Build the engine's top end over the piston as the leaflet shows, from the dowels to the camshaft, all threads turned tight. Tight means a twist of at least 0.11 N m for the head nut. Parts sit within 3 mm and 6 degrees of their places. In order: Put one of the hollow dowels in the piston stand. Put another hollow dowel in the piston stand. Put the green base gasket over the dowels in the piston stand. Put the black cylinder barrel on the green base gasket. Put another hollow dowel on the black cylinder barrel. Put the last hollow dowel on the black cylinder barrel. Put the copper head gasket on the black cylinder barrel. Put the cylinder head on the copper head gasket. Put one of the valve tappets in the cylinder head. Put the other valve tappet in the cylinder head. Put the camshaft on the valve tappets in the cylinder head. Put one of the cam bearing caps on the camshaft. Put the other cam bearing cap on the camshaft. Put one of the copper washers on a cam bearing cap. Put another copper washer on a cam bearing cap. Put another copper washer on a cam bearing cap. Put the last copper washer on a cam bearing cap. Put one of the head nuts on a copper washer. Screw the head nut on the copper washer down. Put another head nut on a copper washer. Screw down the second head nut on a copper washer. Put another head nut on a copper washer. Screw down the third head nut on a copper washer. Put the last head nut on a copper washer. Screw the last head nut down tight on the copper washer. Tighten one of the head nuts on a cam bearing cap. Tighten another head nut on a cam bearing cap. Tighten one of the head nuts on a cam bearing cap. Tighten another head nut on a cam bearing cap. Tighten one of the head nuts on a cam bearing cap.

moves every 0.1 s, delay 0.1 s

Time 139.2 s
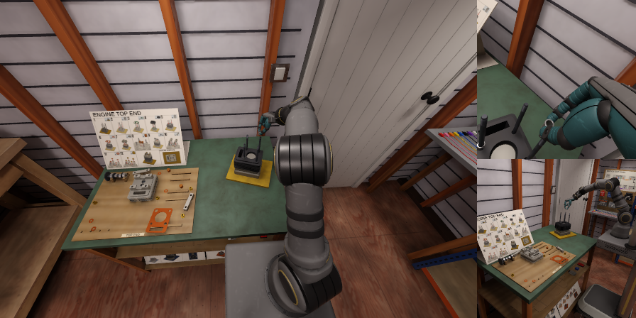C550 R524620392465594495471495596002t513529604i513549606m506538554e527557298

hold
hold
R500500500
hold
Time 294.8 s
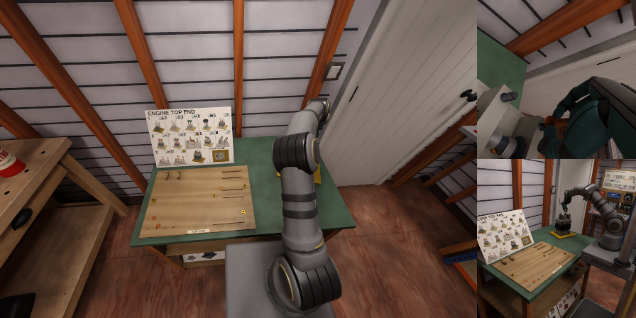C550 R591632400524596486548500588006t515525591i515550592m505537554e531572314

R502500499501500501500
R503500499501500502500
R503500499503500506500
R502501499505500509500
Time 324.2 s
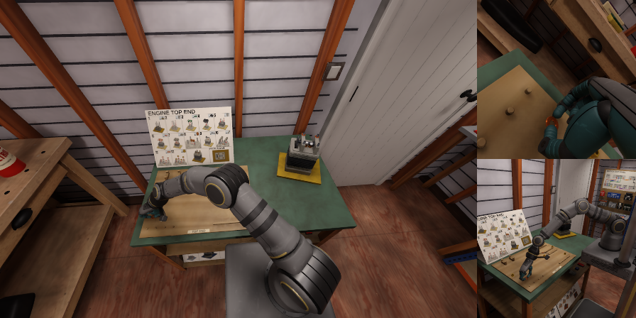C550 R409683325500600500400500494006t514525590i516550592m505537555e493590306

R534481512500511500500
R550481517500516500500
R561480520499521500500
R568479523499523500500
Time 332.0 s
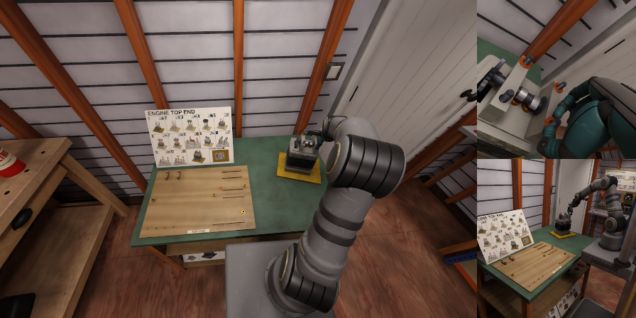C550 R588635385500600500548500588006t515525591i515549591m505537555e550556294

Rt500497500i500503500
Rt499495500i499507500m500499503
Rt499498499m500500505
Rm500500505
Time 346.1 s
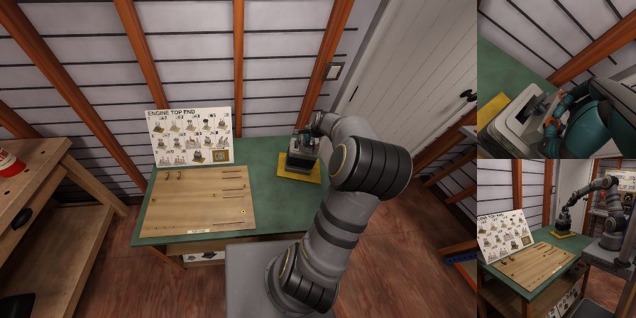C550 R573633388500600500523500597006t514525591i516550592m505538554e550556293

hold
R500503500
R500507500
hold
hold
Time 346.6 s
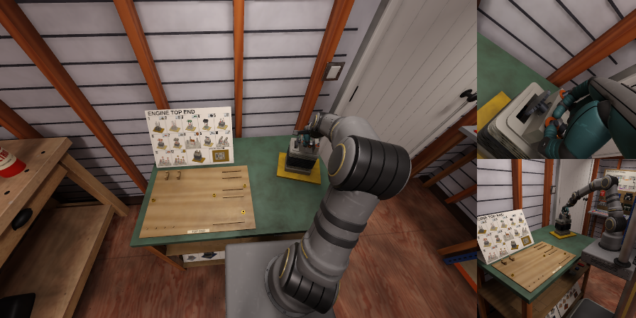C550 R573635389500600500523500597006t515525591i516550592m505538554e550556293

hold
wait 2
Rt500502500i500498499
Rt500499500i500499500
Ri500501500
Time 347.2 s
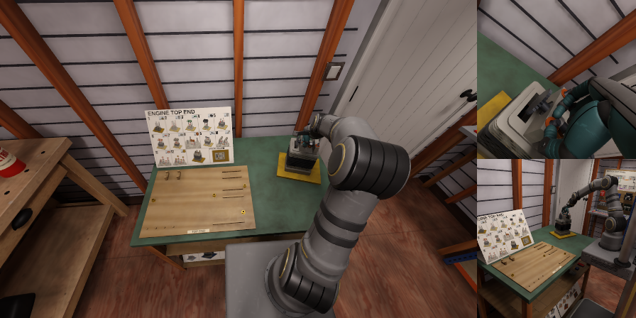C550 R573635388500600500523500597006t514525591i516550592m505538554e550556294

Rt500498500i500502500
Rt500497500i500505500m500500501
Rt500495500i499507499m500499504
Rt500498500i499506500m500499506
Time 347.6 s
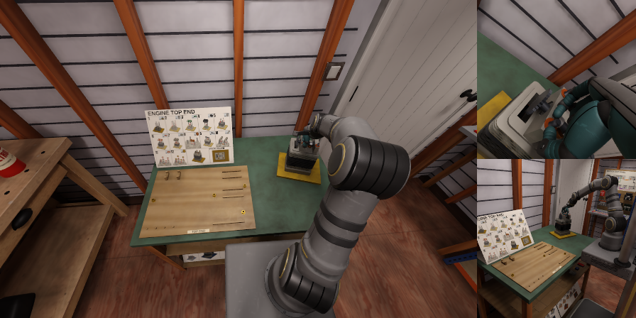C550 R573635388500600500523500597009t514523591i515552592m505538554e550556294

Rm500499506
hold
Rm500500502
R501498500
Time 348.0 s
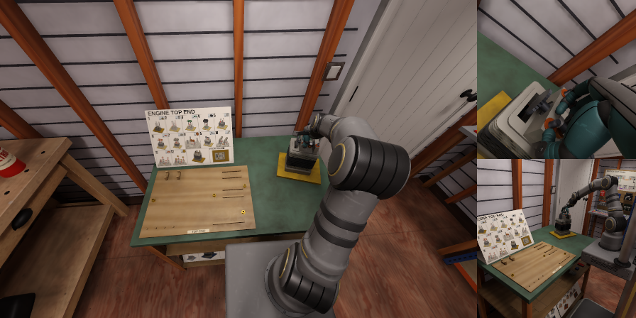C550 R573635388500600500523500597013t514521591i515558592m505536561e550556294

R501493500
R500487501m500500501
R500481501
R500479501
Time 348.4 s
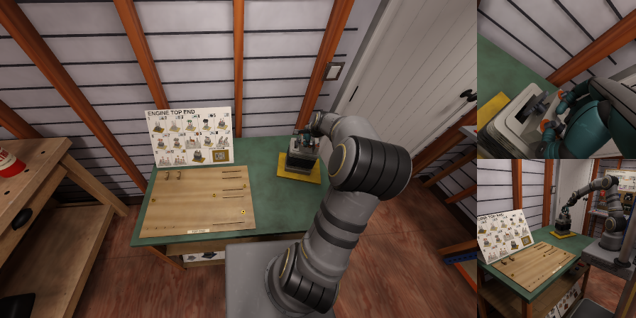C550 R573633388500600500523500597013t514521591i514558592m505536562e550556293

R500479500
R500483500
hold
hold
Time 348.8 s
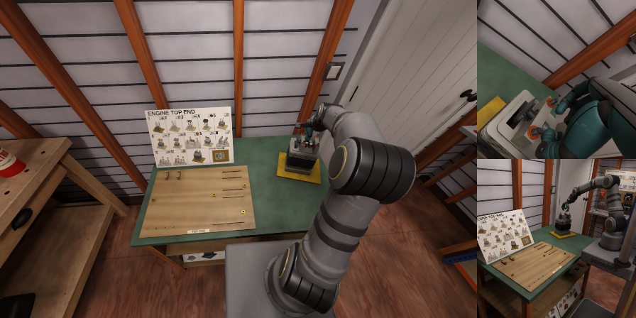C550 R573626389500600500523500597013t514521591i514558592m505536562e549555291

hold
R501500500
Rt500498503i499503504
Rt500490510i498513511
Rt501478513i498524512
Rt501475510i500523507
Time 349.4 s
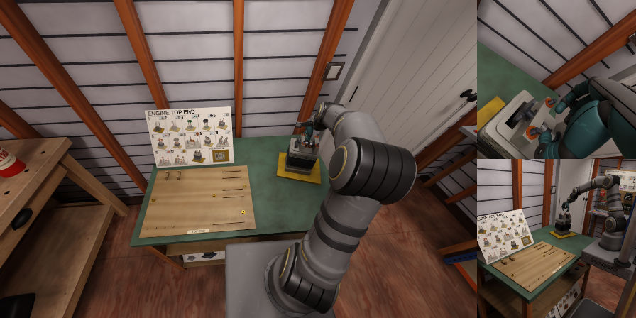C550 R573625388500600500523500597024t514515597i513567601m505536562e549555291

Rt499478503i500517501
Rt498488499i501508499
hold
hold
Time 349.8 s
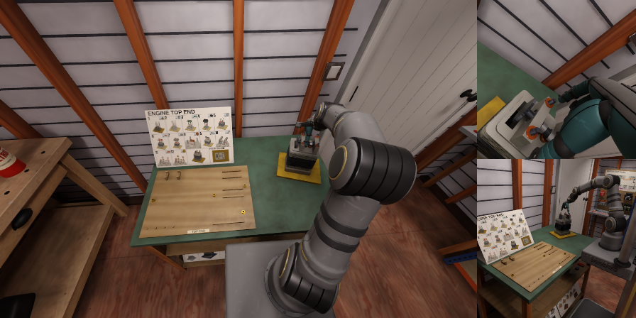C550 R573625388500600500523500597059t514491604i513589604m505536562e549555291

hold
R490502498500498500500t499506501i499498501
R478505495500497500500t499512501i499492501
R461510491500494500500t500515501i500489502
R449513488500492500500t500512500i500488500
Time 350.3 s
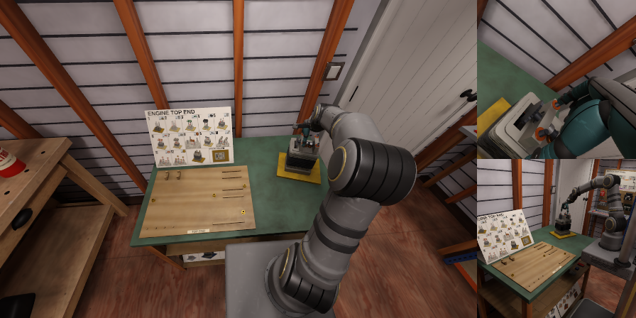C550 R568627387500600500521500598049t513498605i512583606m505536562e548554290

R438516485500490500500t500511500
R432518483500489500500t500512500i500497498
R428519482499489500500t500513500i500495499
R426519482499488500500t500511500i500489500
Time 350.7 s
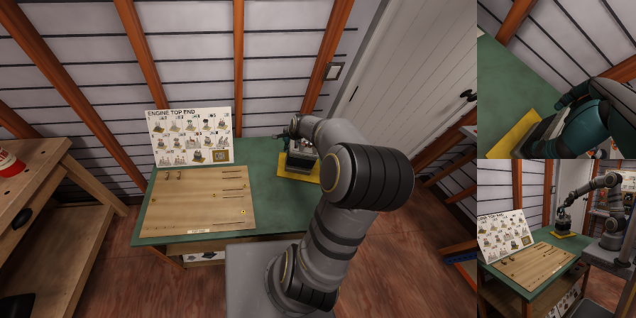C550 R547632382501600500510500600029t513513605i513573605m505536562e543552286

R426519483499488501500t500502500i500488500
R426519482500488501500t500503500i500489500
R426519482500488501500t500502500i500495500
R426519482500488500500t500502499
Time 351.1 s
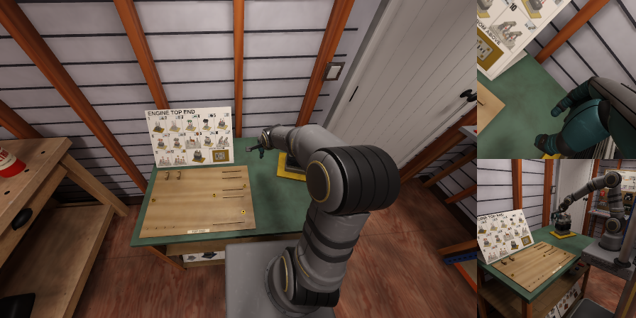C550 R521639376500600500495500600016t513519605i513560605m505536562e537551284

R426520482500488500500t501512497i502489497m500500498
R426520482500489500500t500504499i501495499m500501500
R426519482500489501500t500509498i501490498m500500498e475508512
R426519482500489501500t499495501i499505501m500500501
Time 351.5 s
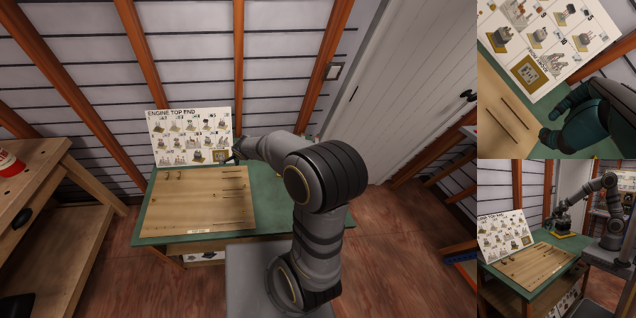C550 R495646370501600500481501598005t513527603i514553604m505537562e530552287

R427519482500488501500
R426519482500488501500
R426519482500488501500t500497501
R426519482500488501500
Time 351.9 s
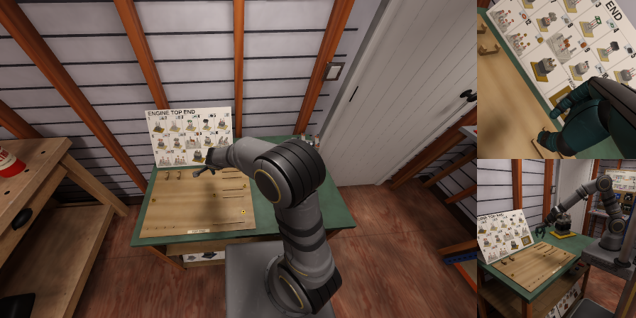C550 R469653364501600500467501595012t512522604i513557605m506536562e519556291

R427519482500488500500
R427519482500488500500
R427519482500488501500
R428519483500489501500
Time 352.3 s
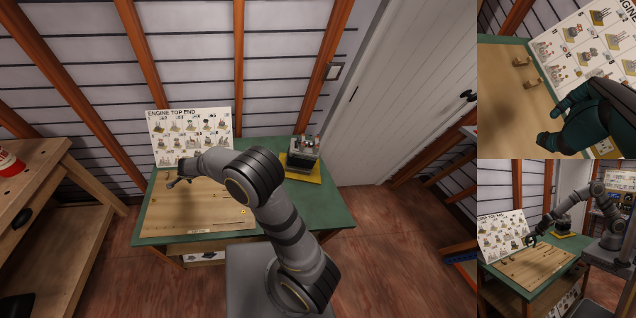C550 R442660357501600499454501589013t512521605i513557605m506536562e507564295

R428518483500489501500
R430517484500489501500
R438515485500490501500
R449514488500491501500
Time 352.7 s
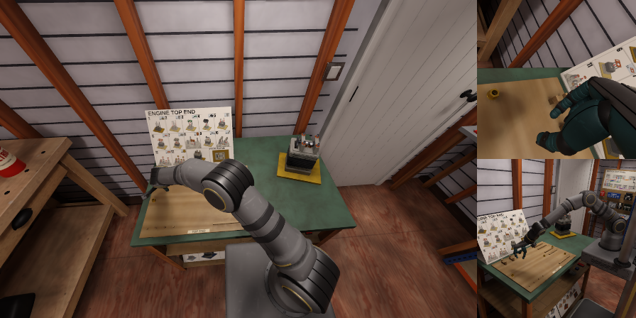C550 R417667351501600499442501582013t512522605i513557605m506536562e495578299

R467514492
R482515497501497501500
R494511499
hold
